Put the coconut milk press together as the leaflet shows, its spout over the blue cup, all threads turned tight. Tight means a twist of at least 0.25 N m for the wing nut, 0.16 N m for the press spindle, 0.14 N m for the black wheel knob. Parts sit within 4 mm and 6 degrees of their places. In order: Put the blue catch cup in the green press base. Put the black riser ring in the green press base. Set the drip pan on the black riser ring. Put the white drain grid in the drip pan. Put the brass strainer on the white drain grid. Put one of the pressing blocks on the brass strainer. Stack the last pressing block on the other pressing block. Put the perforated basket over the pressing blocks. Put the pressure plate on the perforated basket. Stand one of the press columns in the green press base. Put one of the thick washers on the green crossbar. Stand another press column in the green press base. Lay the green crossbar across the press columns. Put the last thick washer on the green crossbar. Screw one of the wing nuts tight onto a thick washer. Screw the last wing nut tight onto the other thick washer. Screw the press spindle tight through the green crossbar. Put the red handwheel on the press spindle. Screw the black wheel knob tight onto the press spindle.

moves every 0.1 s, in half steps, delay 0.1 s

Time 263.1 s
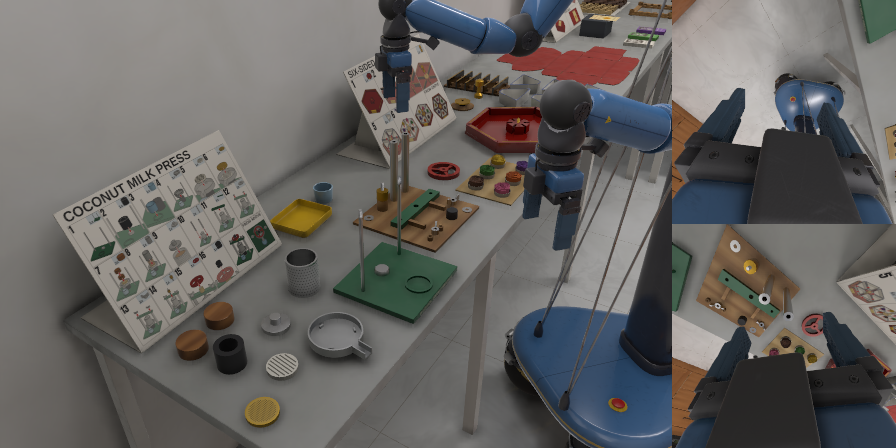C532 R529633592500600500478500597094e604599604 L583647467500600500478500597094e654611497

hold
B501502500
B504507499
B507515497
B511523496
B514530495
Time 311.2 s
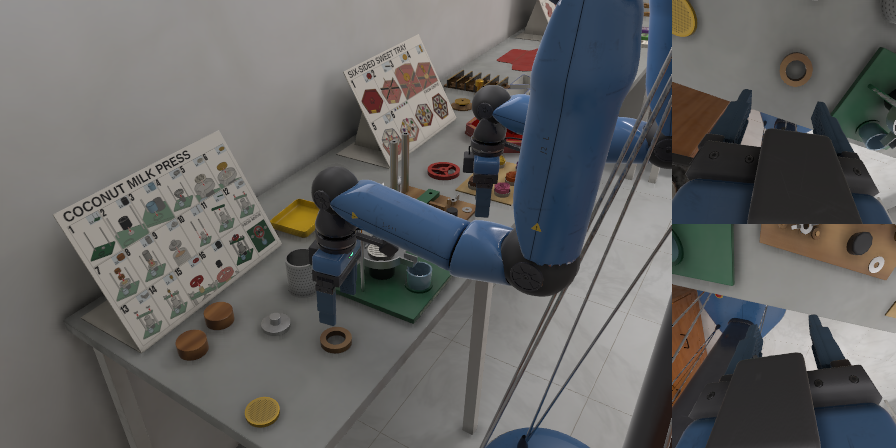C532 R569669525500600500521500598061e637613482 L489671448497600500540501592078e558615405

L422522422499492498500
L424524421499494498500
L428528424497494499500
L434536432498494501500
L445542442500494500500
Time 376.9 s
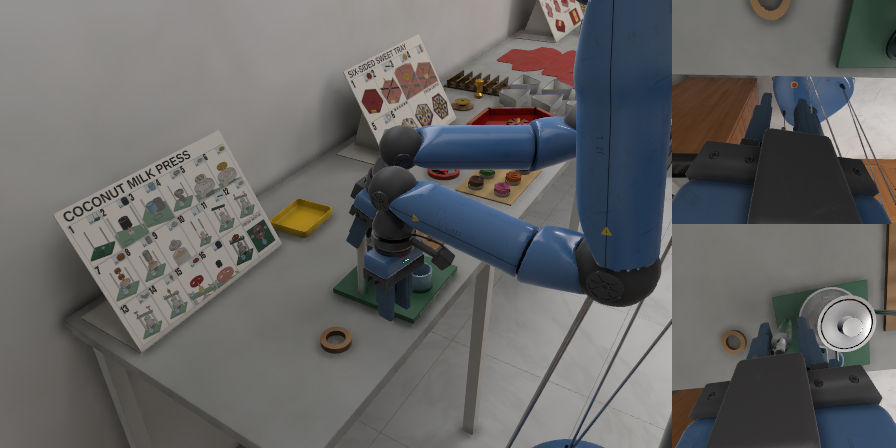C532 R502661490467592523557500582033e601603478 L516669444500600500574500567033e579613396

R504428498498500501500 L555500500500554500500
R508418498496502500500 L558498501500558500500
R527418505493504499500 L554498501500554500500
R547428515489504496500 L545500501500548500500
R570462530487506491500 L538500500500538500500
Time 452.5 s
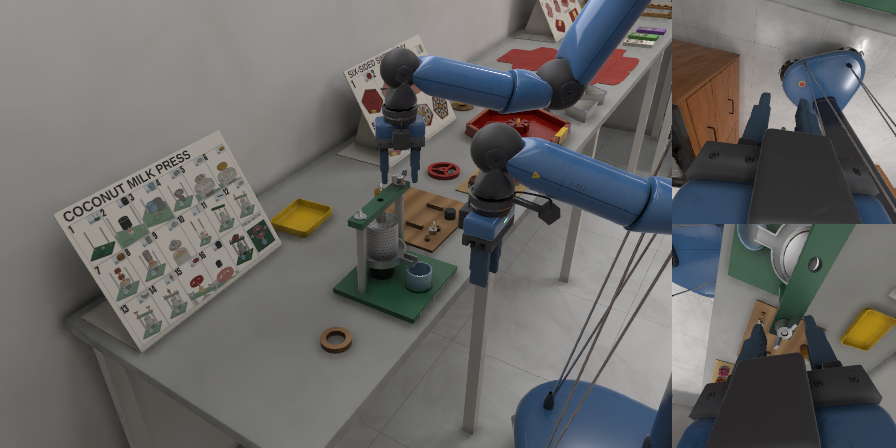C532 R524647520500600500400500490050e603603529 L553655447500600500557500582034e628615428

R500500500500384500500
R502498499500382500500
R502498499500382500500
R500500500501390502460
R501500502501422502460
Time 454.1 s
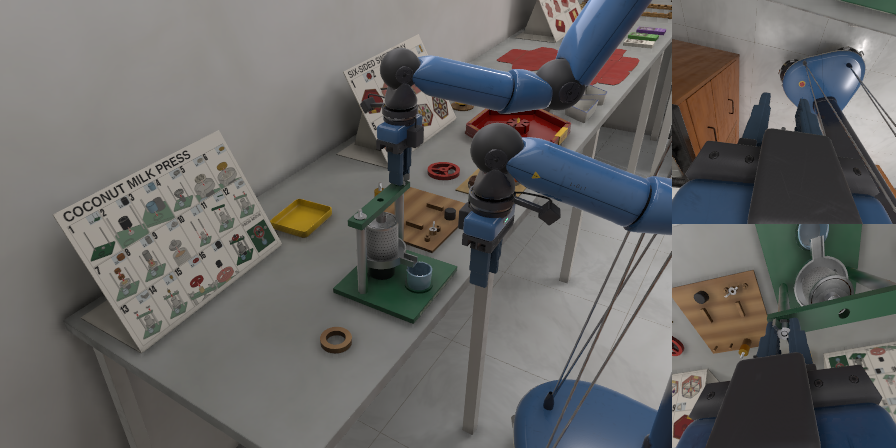C532 R524647520500600500431500428016e603603529 L553655447500600500557500582034e628615428

R501500502500618500500
R501500502500618500500
R501500502500618500500
R501500502500618500500
R501500502500618500500
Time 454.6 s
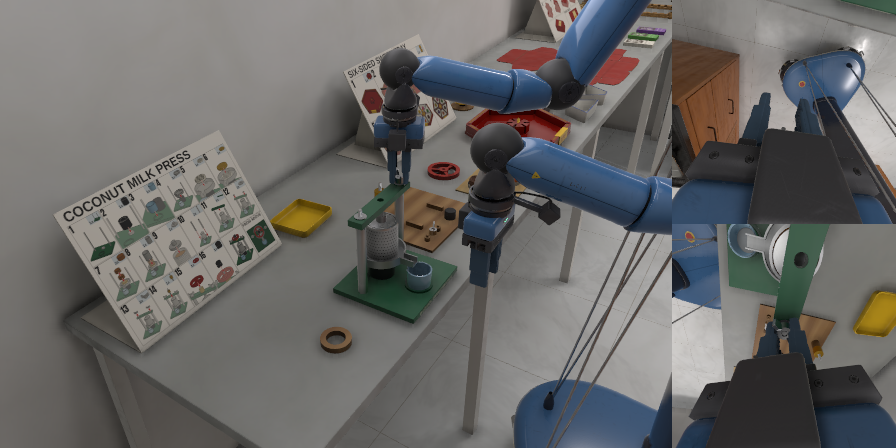C532 R524647520500600500405500531016e602603529 L553655447500600500557500582034e628615428

R501500502500618500500
R501500502500618500500
R501500502500618500500
R501500502500618500500
R501500502500618500500
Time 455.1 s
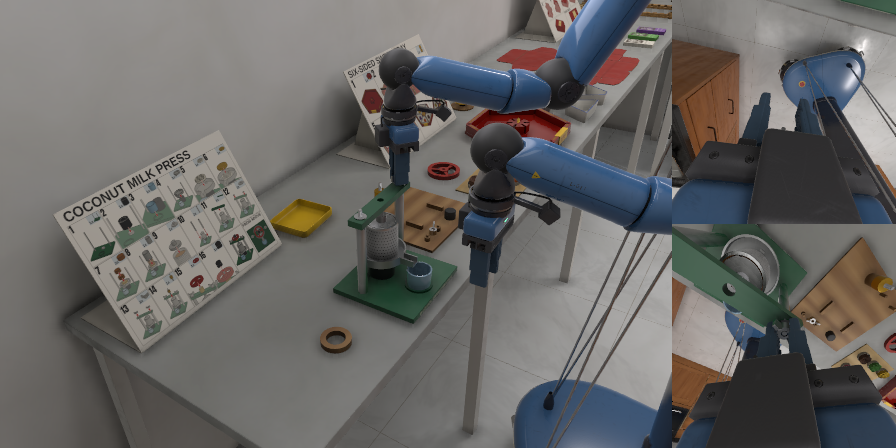C532 R524647520500600500487500599016e602603529 L553655447500600500557500582034e628615428

R501500502501618502500
R501500502501618502500
R501500502500618500500
R501500502500618500500
R501500502500618500500
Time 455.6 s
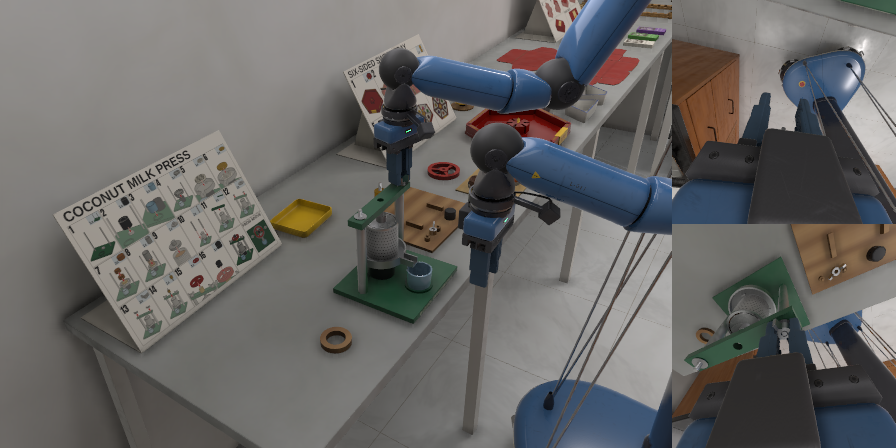C532 R524647520500600500584500555016e602603529 L553655447500600500557500582034e628615428

R501500502500618500500
R501500502500618500500
R501500502500618500500
R501500502500618500500
R501500502500618500500
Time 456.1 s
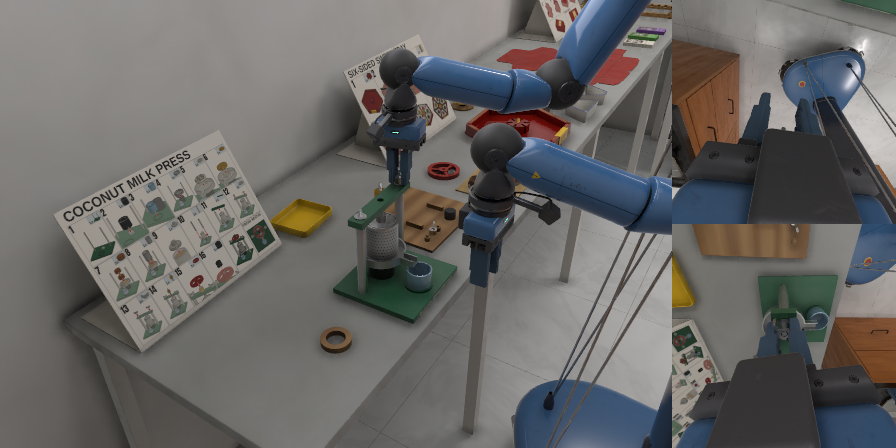C532 R524647520500600500586500448016e602603529 L553655447500600500557500582034e628615428

R501500502500612500534
R501500502500578500500
R501500502500542500500
R501500502500518500500
hold
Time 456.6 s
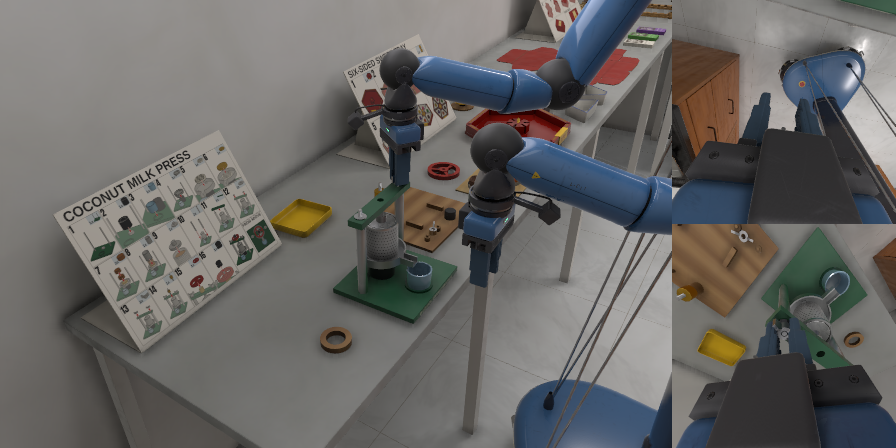C532 R524647520500600500529500404021e602603529 L553655447500600500557500582034e628615428

hold
hold
hold
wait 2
R500498500500450500500
R500498500500400500500
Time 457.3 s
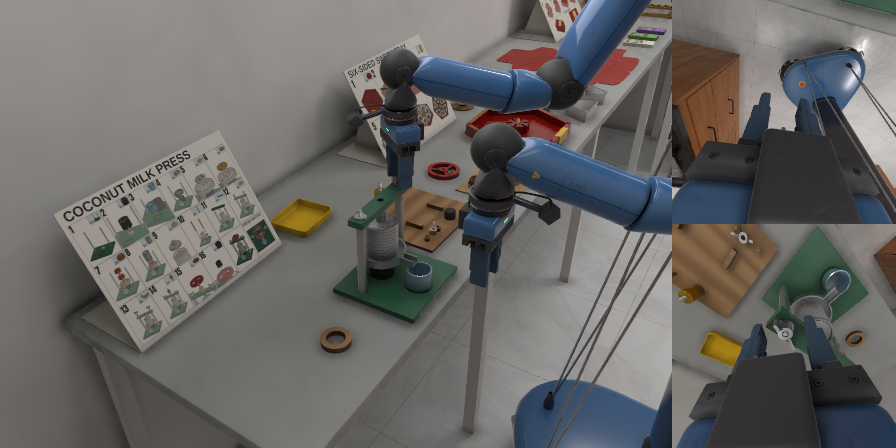C532 R524647520500600500529500404050e603603529 L553655447500600500557500582034e628615428

R500500500500384500500
R502500499500382500500
R502500499500382500500
R500500500500382500500
R500500500500382500500
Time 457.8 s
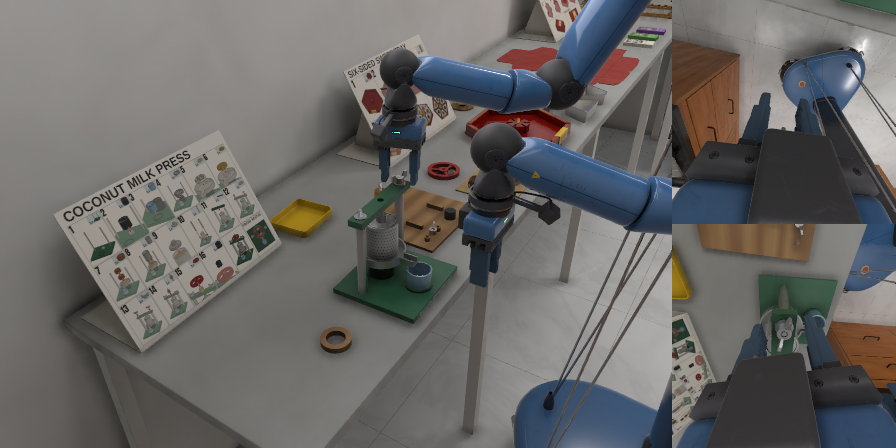C532 R524647520500600500597500476050e603603529 L553655447500600500557500582034e628615428

R500498500500382500500
R500498500500382500500
R500500500500384500500
R500500500500382500500
R500500500500382500500
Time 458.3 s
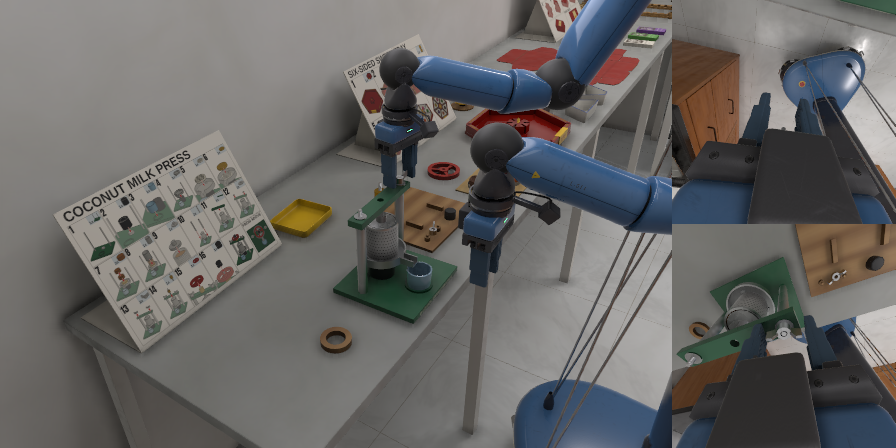C532 R524647520500600500563500577050e602603529 L553655447500600500557500582034e628615428

R500500500500384500500
R500500500500382500500
R502498499500382500500
R502498499500382500500
R500500500500382500500
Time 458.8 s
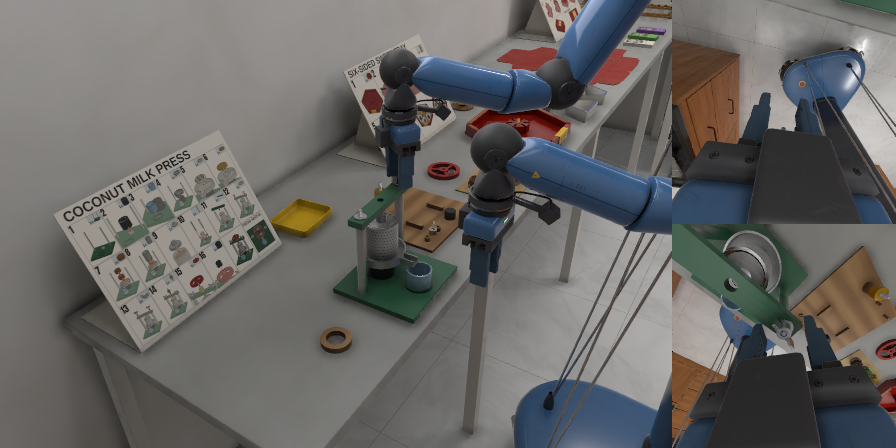C532 R524647520500600500458500591050e602603529 L553655447500600500557500582034e628615428

R500500500500382500500
R500500500500384500500
R500500500500384500500
R500498500500382500500
R500498500501382502500
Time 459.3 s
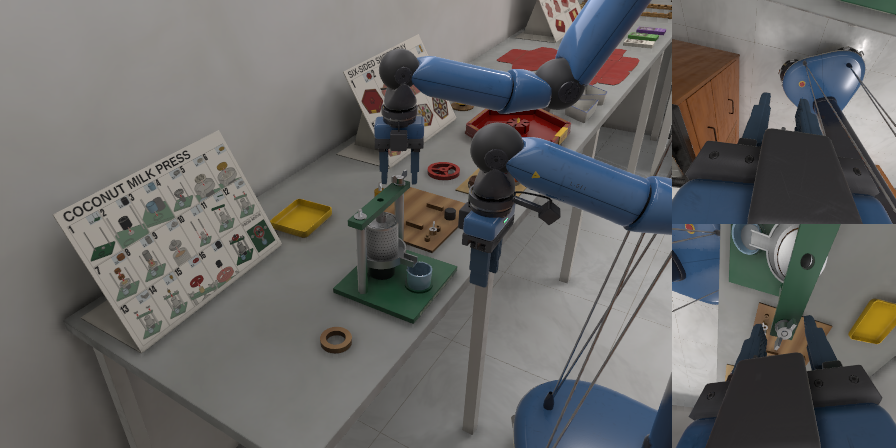C532 R524647520500600500400500501050e602603529 L553655447500600500557500582034e628615428

R500500500501382502500
R503500501500382500500
R503500501500382500500
R500500500500390500460
R500500500500422500460
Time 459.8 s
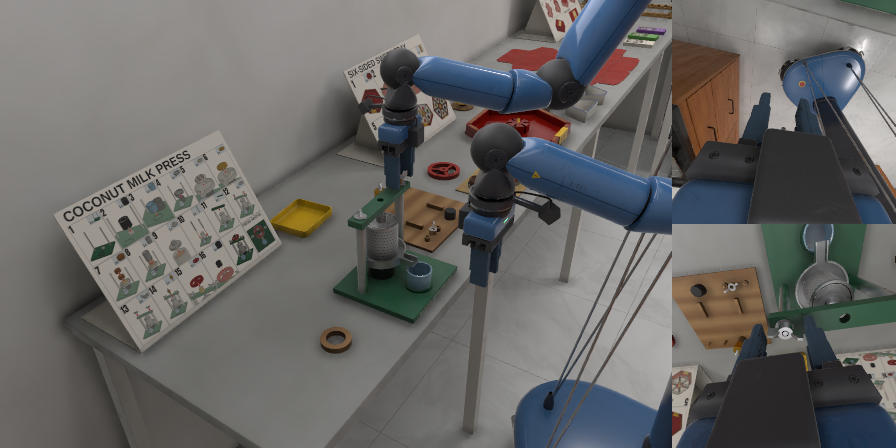C532 R524647520500600500456500410050e603603529 L553655447500600500557500582034e628615428

R500498500500458500460
R500498500500482500466
hold
hold
hold
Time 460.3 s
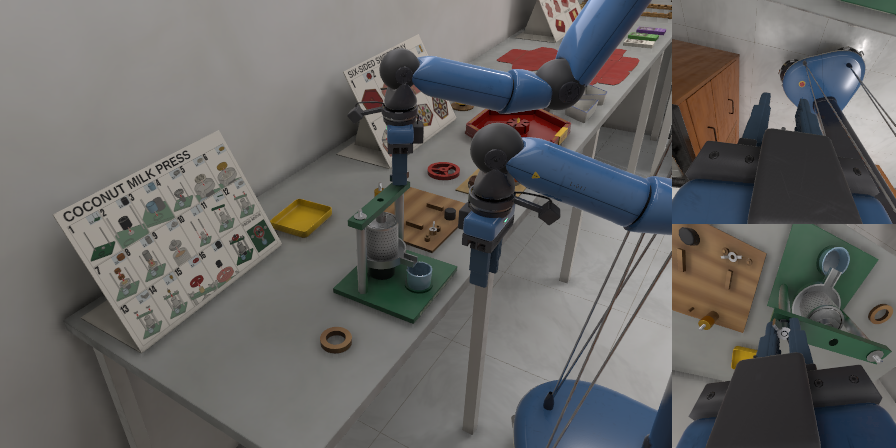C532 R524647520500600500495500400016e602603529 L553655447500600500557500582034e628615428

hold
hold
R501500502500550500500
R501500502500600500500
R501500502500618500500
R501500502500618500500
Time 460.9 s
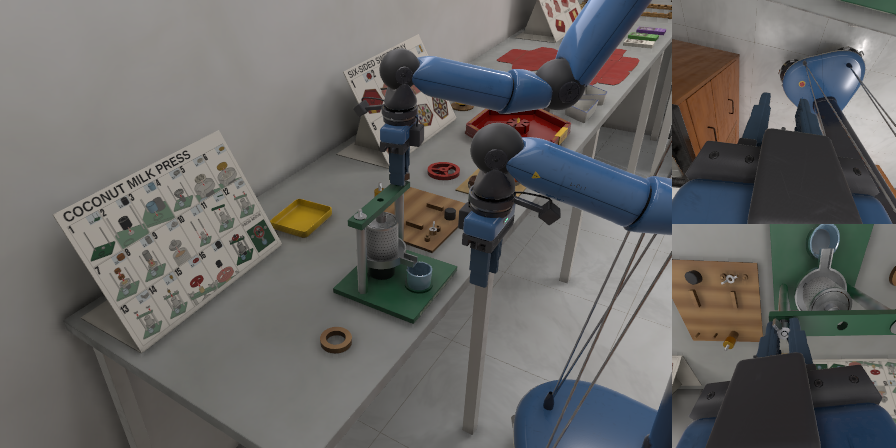C532 R524647520500600500449500414016e602603529 L553655447500600500557500582034e628615428

R501500502500618500500
R501500502500618500500
R501500502500618500500
R501500502500618500500
R501500502500618500500
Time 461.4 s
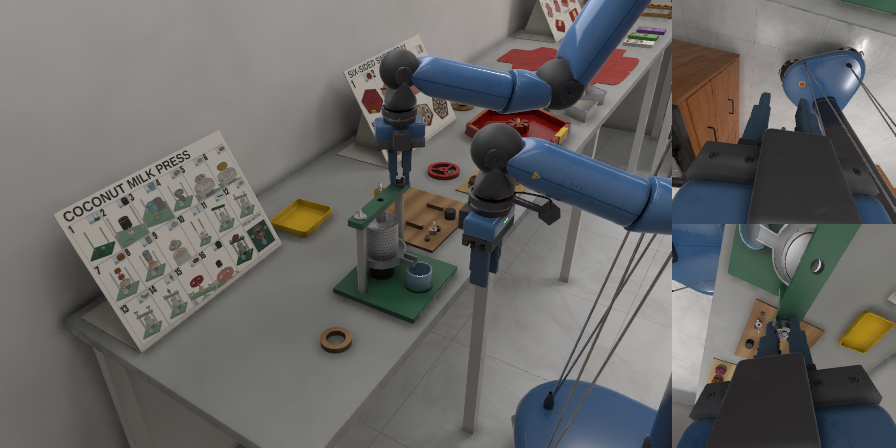C532 R524647520500600500400500509016e602603529 L553655447500600500557500582034e628615428

R501500502500618500500
R501500502500618500500
R501500502500618500500
R501500502500618500500
R501500502500618500500
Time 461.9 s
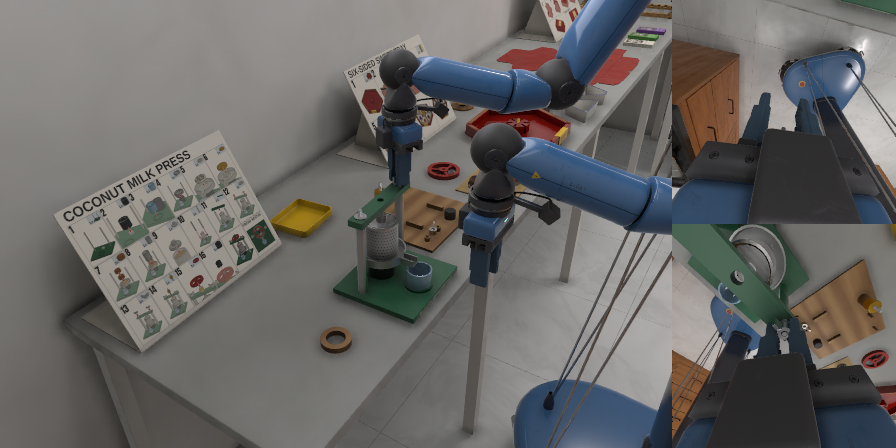C532 R524647520500600500465500594016e602603529 L553655447500600500557500582034e628615428

R501500502500618500500
R501500502500618500500
R501500502500618500500
R501500502500618500500
R501500502500618500500
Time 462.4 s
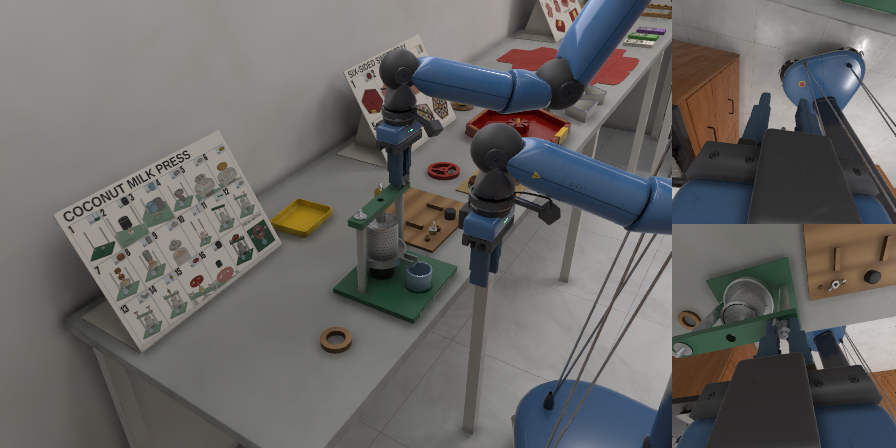C532 R524647520500600500570500572016e602603529 L553655447500600500557500582034e628615428

R501500502500618500500
R501500502500618500500
R501500502500616500500
R501500502500618500500
R501500502500618500500
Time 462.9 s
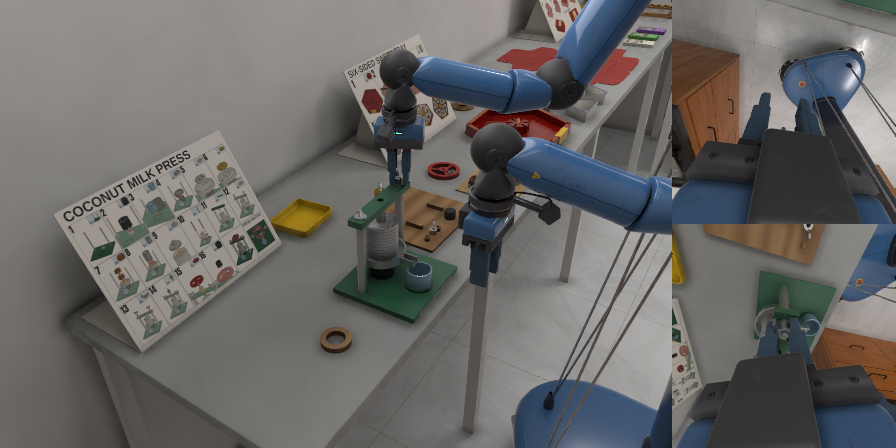C532 R524647520500600500595500469016e602603529 L553655447500600500557500582034e628615428

R501500502500618500500
R501500502500612500534
R501500502500578500500
R501500502500542500500
R501500502500518500500
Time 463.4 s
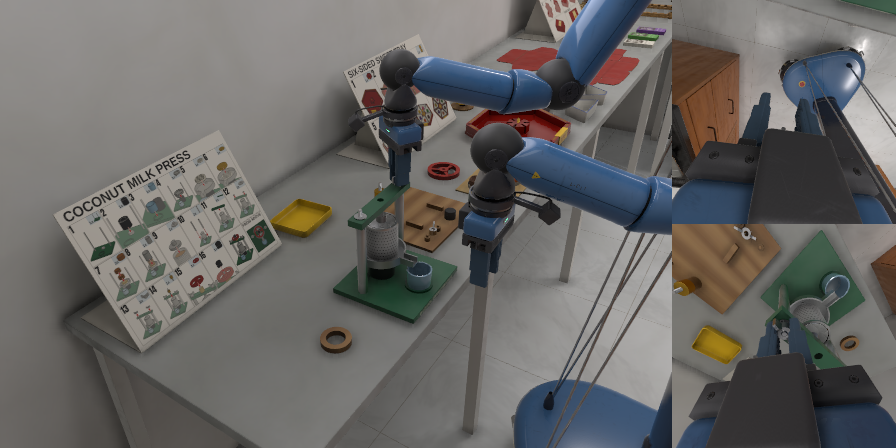C532 R524647520500600500533500406016e602603529 L553655447500600500557500582034e628615428

hold
hold
hold
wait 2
R500500500500450500500
R500500500500400500500
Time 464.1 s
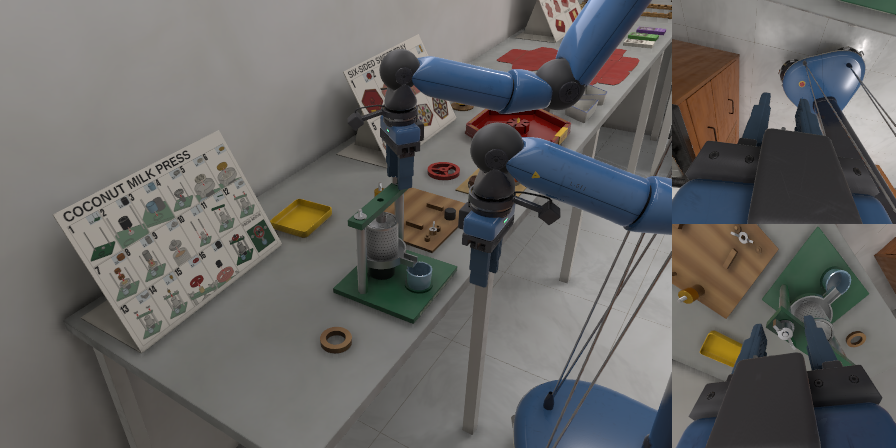C532 R524648520500600500529500404050e603603529 L553655447500600500557500582034e628615428

R500498500500384500500
R502498499500384500500
R502500499500382500500
R500500500500382500500
R500500500500382500500
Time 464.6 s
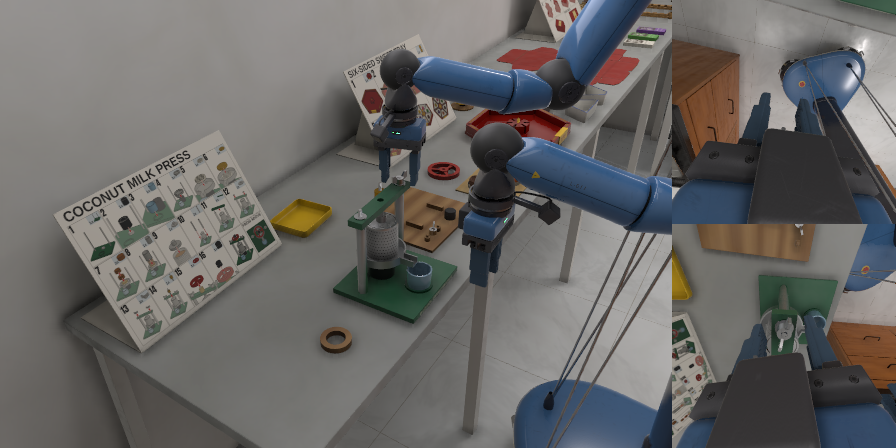C532 R524648520500600500597500477050e603603529 L553655447500600500557500582034e628615428

R500500500500382500500
R500500500500382500500
R500498500500382500500
R500498500500382500500
R500500500500390500460
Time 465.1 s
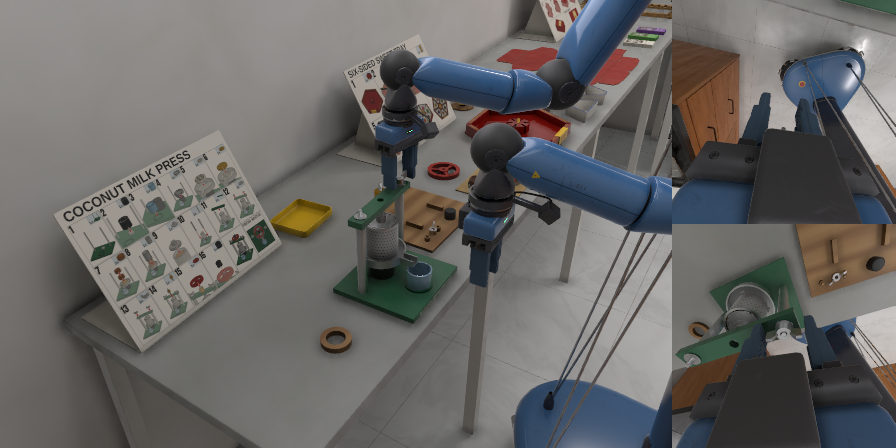C532 R524648520500600500563500578050e603603529 L553655447500600500557500582034e628615428

R500500500500422500460
R500500500500458500460
R500498500500482500500
hold
R502500499500500500472
